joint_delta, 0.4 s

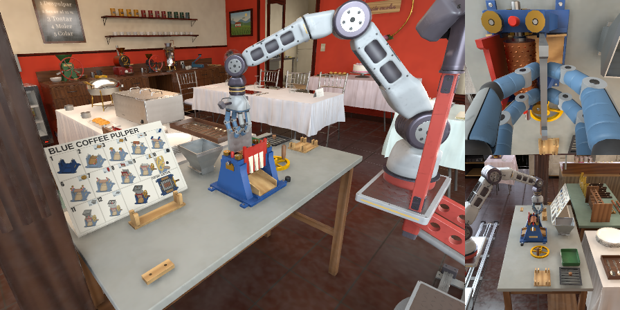R joints -34 33 82 -1 64 33, 819 346 228, 2 0 -100, 100 1 2, 2, tips 19 -8 146, 18 10 146, -18 10 146, -18 -8 146. Torso joints 369. Base. Camera 108 1061 550, 67 -64 -38, -70 -71 -3

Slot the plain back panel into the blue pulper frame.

R500505508499488501498t500517491i500474486m500475486r500523487 B500500500
